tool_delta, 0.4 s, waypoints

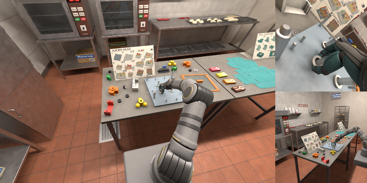R 207 679 637, -1 100 0, -20 0 98, 30, tips 14 17 104, 17 60 105, 4 60 105. Base. Head -12 47. Camera 713, 0 73 68, 100 0 0

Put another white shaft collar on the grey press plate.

R500500500500500500501t500499500i500501500m500501500 B500500500
